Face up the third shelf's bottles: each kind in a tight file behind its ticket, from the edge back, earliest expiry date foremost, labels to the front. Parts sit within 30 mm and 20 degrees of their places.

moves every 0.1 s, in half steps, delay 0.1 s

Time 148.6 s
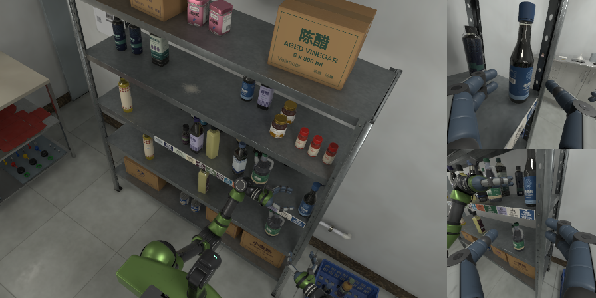C547 R614859430503508600600500497078t500452645i512547647m488547646e594932361 L603839491600500497497500400080t500550645i512452647m488452646e509902466

L412498501
L413498502
L413498502
L414498504501498502500
L418498504501496502500
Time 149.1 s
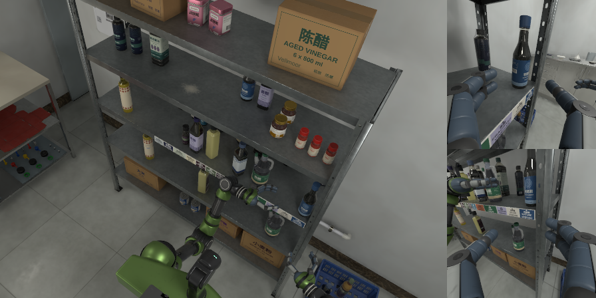C547 R613859430503508600600500497078t500452645i512547647m488547646e594932361 L583839492600500497497500400080t500550645i512452647m488452646e498909468

L427500505501488504500
L436502509500480507500t500504500i500496500m500496500
L448502515499468513500t500512500i500487500m500487500
L456502517498462516500t500515500i500485500m500485500
L460504519498458516500t500511500
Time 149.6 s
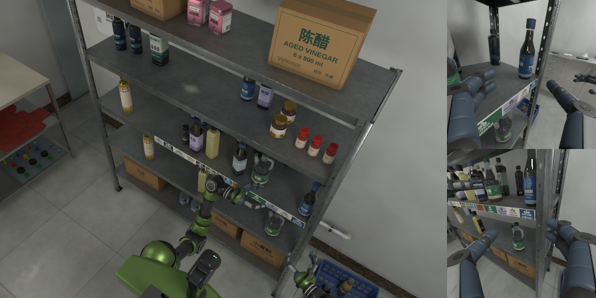C547 R613859430503508600600500497078t500452645i512547647m488547646e594932361 L570840494600504508508500400088t500553646i512448647m488448647e492912469

L463504520497456517500
L463504520495456515500
L463504520494454516500
L463504520494456516500
L466504520491456515500
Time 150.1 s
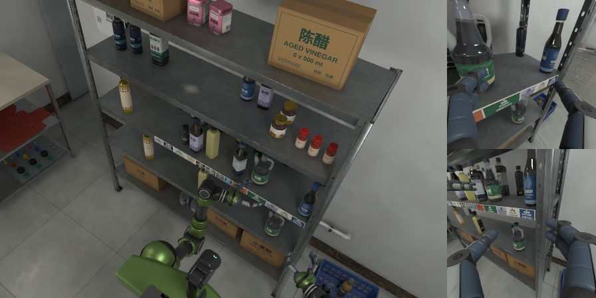C547 R613859430503508600600500497078t500452645i512547647m488547646e594932361 L561841499591516539539500408110t500564646i512437647m488437647e490913468

L466504520490456514500
L466504520490456514500
L468504524490456514500
L474502527491460511500
L492502532493470507500
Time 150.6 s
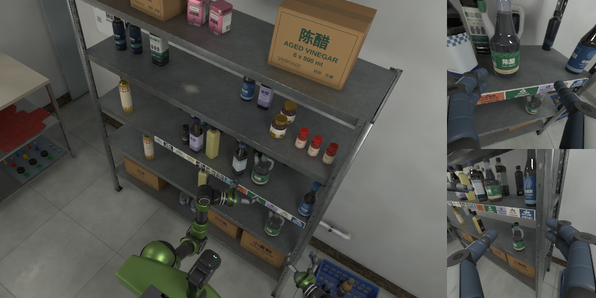C547 R613859430503508600600500497078t500452645i512547647m488547646e594932361 L554843505572529564566500425110t500564646i512437647m488437646e494911468

L507502536494480506500
L516502535498488504500
L516500528
L511498517
hold
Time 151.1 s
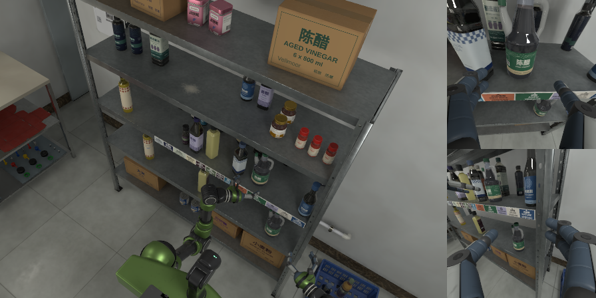C547 R614859430503509600600500497078t500452645i512547647m488547646e594932361 L555844512559535573577501436110t500564646i512437647m488437646e498908468

hold
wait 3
L503498505
L509498513
L520498527
L530500538
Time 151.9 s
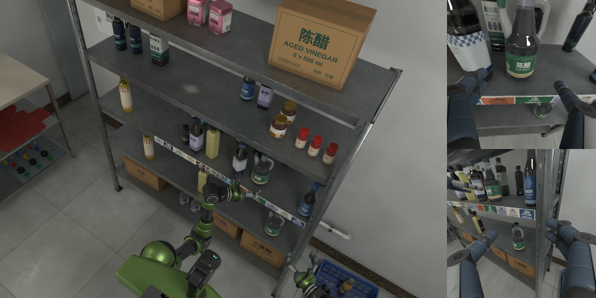C547 R613859430503508600600500497078t500452645i512547647m488547646e594932361 L556843514559534573577501437110t500564646i512437647m488437646e499908468

L538500547499500498500
L539500548
L537498545
L532498541
L529498536
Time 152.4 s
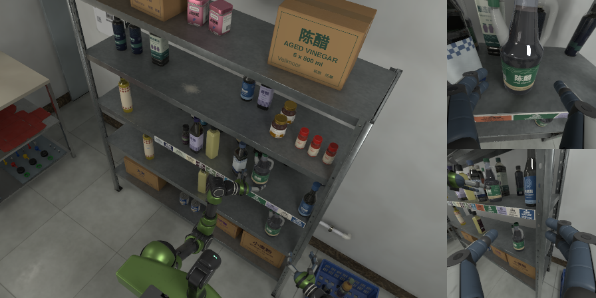C547 R614859430503509600600500497078t500452645i512547647m488547646e594932361 L564844523559535573577500437110t500564646i512437647m488437646e501905470

L526498536
L525498534
L524498532
L524500530
L522498526
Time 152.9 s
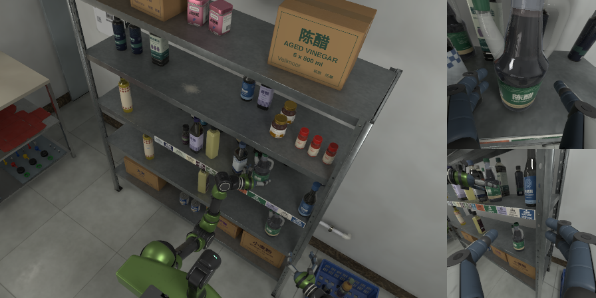C547 R613859430503508600600500497078t500452645i512547647m488547646e594932361 L570844531559535573577500437110t500564646i512437647m488437646e502902471

L517498522
L510498515
hold
hold
hold
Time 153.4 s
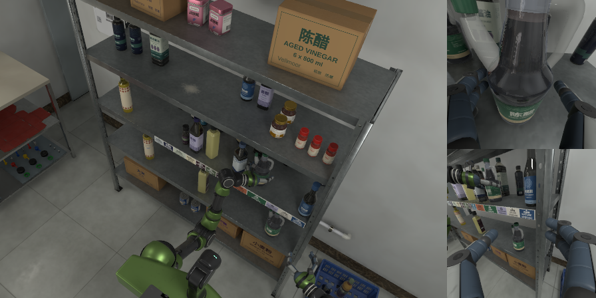C547 R613859430503508600600500497078t500452645i512547647m488547646e594932361 L574844536559535573577500437110t500564646i512437647m488437646e504900472

Lt500496500i500504500m500505500
Lt500495500i500505500
Lm500505500
Lt500496500i500505500m500505500
Lt500495500i500505500m500506500
Li500505500
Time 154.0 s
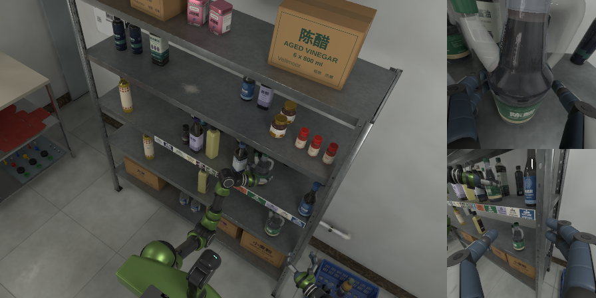C547 R613859430503508600600500497078t500452645i512547647m488547646e594932361 L574844536559534573577500437099t500559646i512443647m488443646e503900472

Lt500495500i500505500m500506500
Lt500495500i500505500m500506500
Lt500495500i500505500m500501500
Lt500495500i500505500
L499498498t500495500i500500501
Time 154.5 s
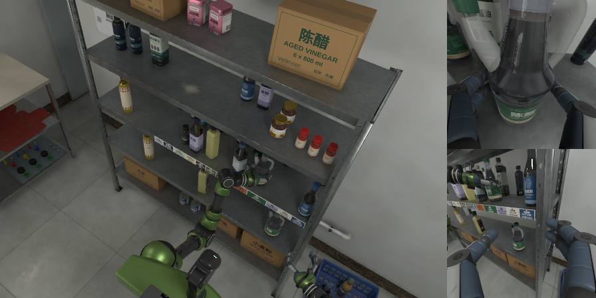C547 R613859430503509600600500497078t500452645i512547647m488547646e594932361 L574844536559534573577500437085t500551646i512449646m488448646e503900472

Lt500495500i500499500
Lt500500499
Lt500487500i500513500m500512501
Lt500473496i500525498m500524499
Lt500461491i500533496m500533496
Lm500531496
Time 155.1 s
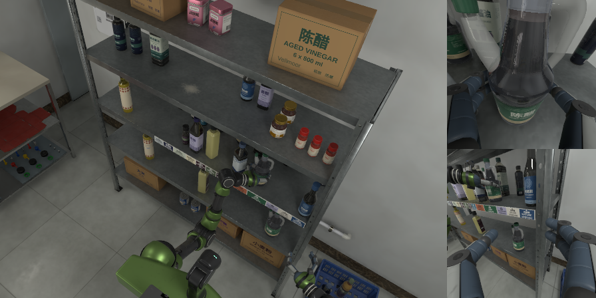C547 R613859430503509600600500497078t500452645i512547647m488547646e594932361 L574844536559535573577500437078t500546645i512451647m488450647e504900472

L497492499t500461490i500534495m500533495
L497488499
L497478499
L496470498501502497500
L497466495
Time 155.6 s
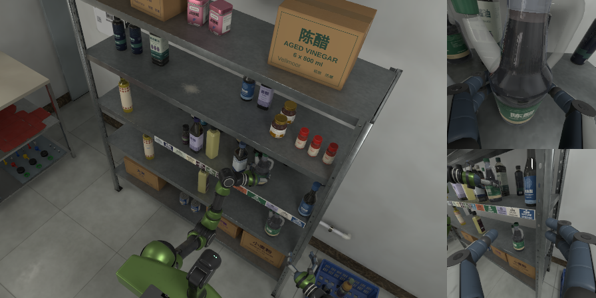C547 R614859430503509600600500497078t500452645i512547647m488547646e594932361 L574843536559535572577500437075t500544645i512452647m488452646e504899472

L497470495
L497478495
hold
hold
hold
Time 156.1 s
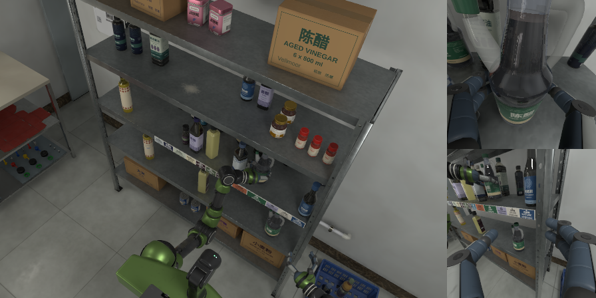C547 R614859430503509600600500497078t500452645i512547647m488547646e594932361 L574839536560534572577499436075t500544645i512452647m488452646e504896474

L496494498
hold
L494494494
L488494486
L477494472
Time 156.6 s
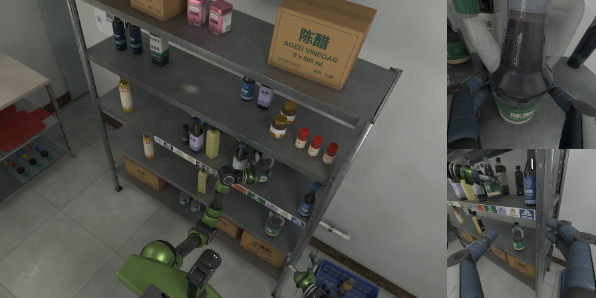C547 R614859430503509600600500497078t500452645i512547647m488547646e594932361 L574839536560534572577499436075t500544645i512452647m488452646e504896474

L464494457
L454494444
L444494434
L436494425
L428496413
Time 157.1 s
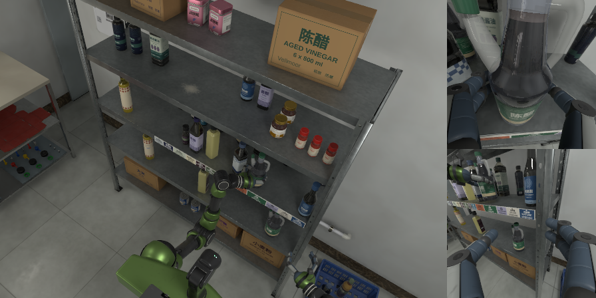C547 R613859430503509600600500497078t500452645i512547647m488547646e594932361 L566838526560534572577499436075t500544645i512452647m488452646e502901472

L424492404
L423484398501504502500
L428468394501512502500
L438452392500520500500
L448436393500528500500
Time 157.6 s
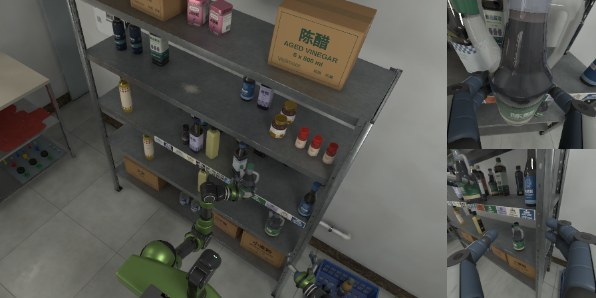C547 R613859430503509600600500497078t500452645i512547647m488547646e594932361 L552837508562534571575500434075t500544645i512452647m488452646e499903472

L456426393500532500500
L458420393501536502500
L460418392500538500500
L461418394500538500500
L461418394500536500500
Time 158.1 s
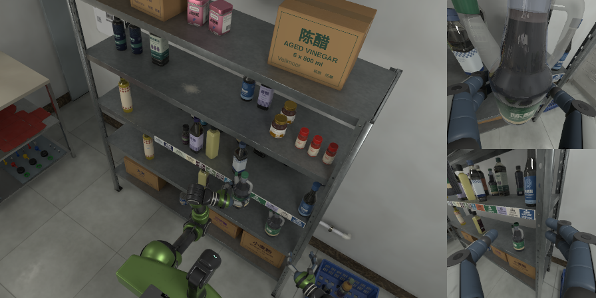C547 R613859430503508600600500497078t500452645i512547647m488547646e594932361 L543823485576534555559500419075t500544645i512452647m488452646e497888483

L461416394500536500500
L461416394500538500500
L461416394500538500500
L461418394500538500500
L461418394500538500500
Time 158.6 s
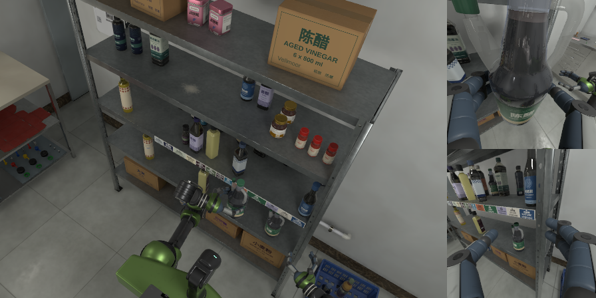C547 R613859430503508600600500497078t500452645i512547647m488547646e594932361 L535805460589534531533501406075t500544645i512452647m488452646e491861493

L461416394500538500500
L461416394498538501500
L461416394498538501500
L464418394497536499500
L465420401499536498500
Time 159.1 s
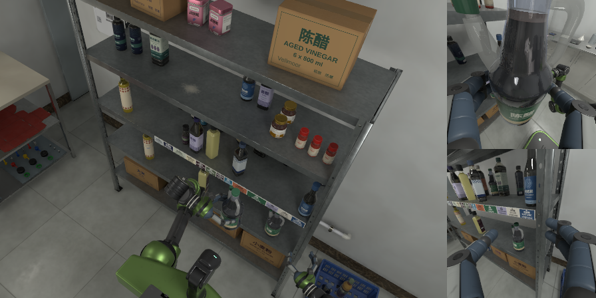C547 R613859430503508600600500497078t500452645i512547647m488547646e594932361 L528790439593534509509501400075t500544645i512452647m488452646e488843495

L470430414499530498500
L477446436499524498500
L485464459499514498500
L491480479
L496490491500504500500
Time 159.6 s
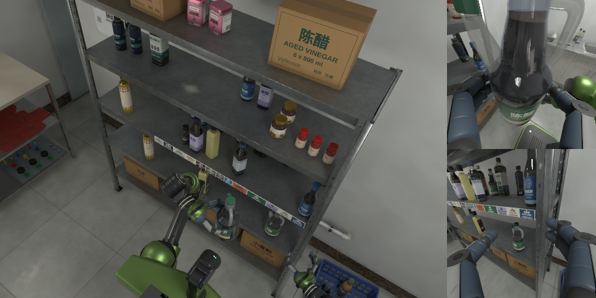C547 R613859430503508600600500497078t500452645i512547647m488547646e594932361 L522778422593534490489500401075t500544645i512452647m488452646e487828493

hold
hold
hold
hold
hold
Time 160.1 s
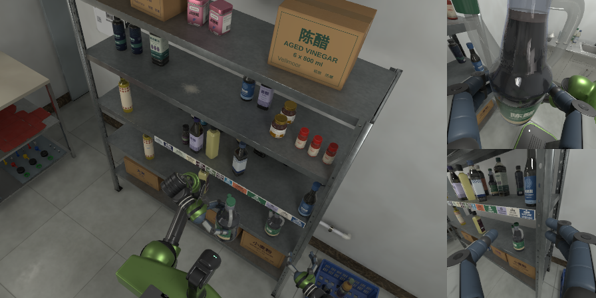C547 R613859430503509600600500497078t500452645i512547647m488547646e594932361 L522777421593534488487500401075t500544645i512452647m488452646e488828492

hold
hold
L502508506500498500500
L505524518500494500500
L514550539500490500500
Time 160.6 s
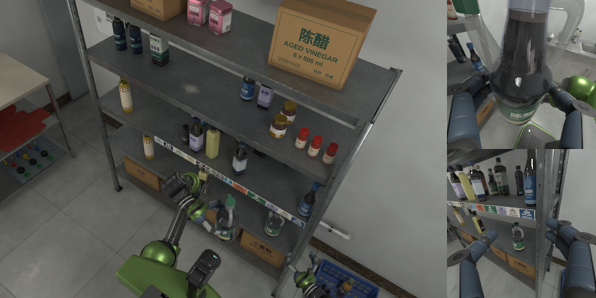C547 R613859430503509600600500497078t500452645i512547647m488547646e594932361 L522777422593534488487500401075t500544645i512452647m488452646e488828492

L520570556502486499500
L527588571502484499500
L529596577500482500500
L530600578500480500500
L529600579500476500500
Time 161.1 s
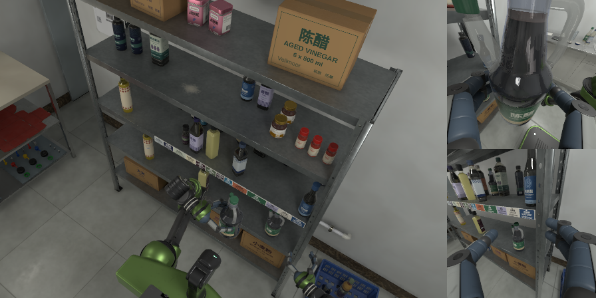C547 R613859430503509600600500497078t500452645i512547647m488547646e594932361 L527793434594534497497500400075t500544645i512452647m488452646e490847495

L527600581500474500500
L525598582500474500500
L525596584500474500500
L525596584500472500500
L525596584501472502500
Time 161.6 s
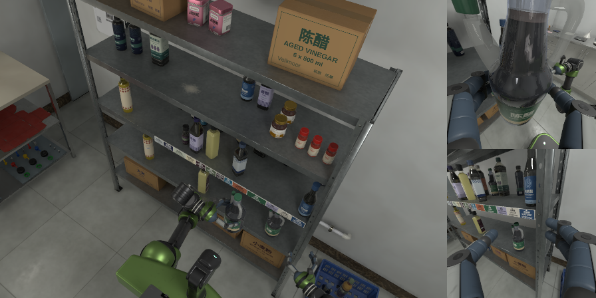C547 R613859430503509600600500497078t500452645i512547647m488547646e594932361 L534815452593534514515500401075t500544645i512452647m488452646e490876491

L526596583501472502500
L526594583501472502500
L526596583500472500500
L523600578502472499500
L519604569502474499500
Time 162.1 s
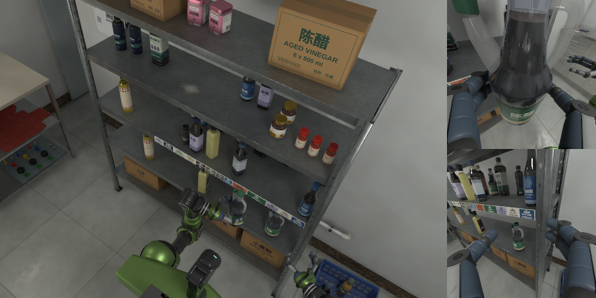C547 R613859430503509600600500497078t500452645i512547647m488547646e594932361 L541838473588534534537500407075t500544645i512452647m488452646e487907475

L513612556502478499500
L509618547500480500500
L506624539500482500500
L507626536500482500500
L506626534500484500500
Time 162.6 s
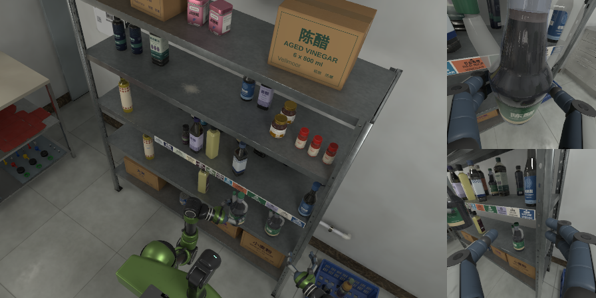C547 R613859430503509600600500497078t500452645i512547647m488547646e594932361 L544864486581534548551500414075t500544645i512452647m488452646e479930451

L506626534500484500500
L505624537502484499500
L508626538503484501500
L509624539503484501500
L510624541500484500500
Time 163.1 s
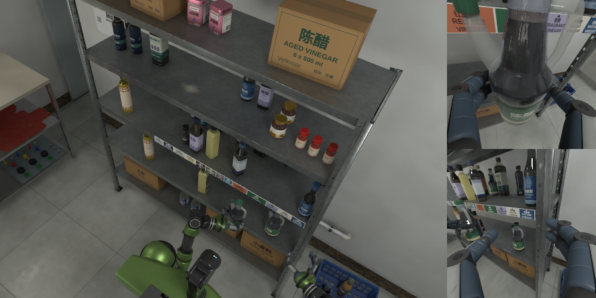C547 R613859430503509600600500497078t500452645i512547647m488547646e594932361 L546892494575534557561500420075t500544645i512452647m488452646e469941426

L513622544500484500500
L514620546500484500500
L521610551502486499500
L529596555502488499500
L549566566500490500500
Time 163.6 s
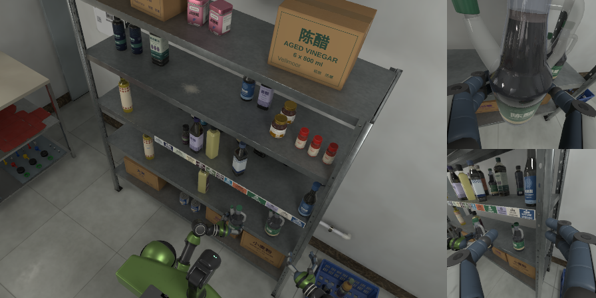C547 R613859430503509600600500497078t500452645i512547647m488547646e594932361 L549917504568534565569500427075t500544645i512452647m488452646e464944416

L562538576
L571510578
L569498572
L560488561
L553488551
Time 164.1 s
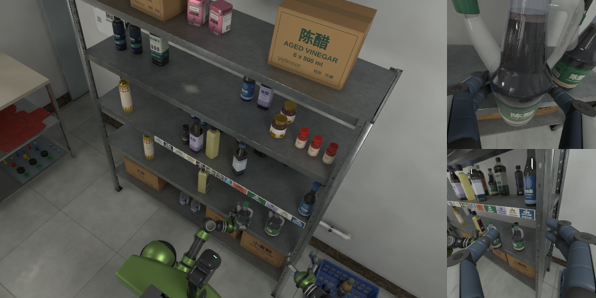C547 R614859430504509600600500496078t500452645i512547647m488547646e594932361 L561928519565535568572500430075t500544645i512452647m488452646e470941425

L544490545
L538494540
L531504532
L523512523
L516516513
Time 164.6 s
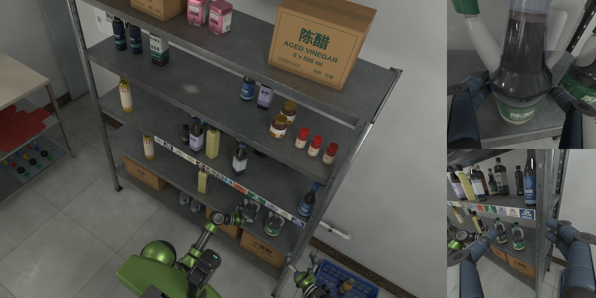C547 R614859430503509600600500497078t500452645i512547647m488547646e594932361 L571928529565534567572500430075t500544645i512452647m488452646e477938435

L509514506
L504506502
L500502500502500499500
hold
L497500499t500471495i500525497m500524497
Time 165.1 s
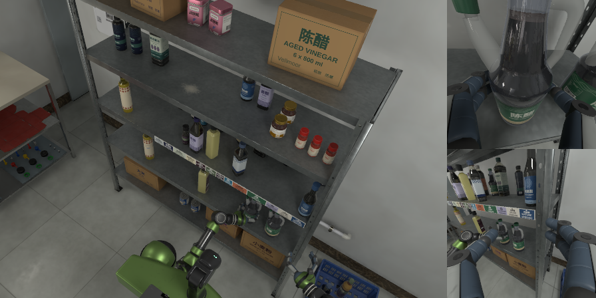C547 R613859430503509600600500497078t500452645i512547647m488547646e594932361 L573932531565534568572500430075t500544645i512452647m488452646e478937436

Lt500490499i500509500m500508500
Lt500501500i500499500m500499500
Lt500502500i500498500m500498500
Lt500502500i500497500m500497500
L499500498t500503500i500497500m500497500
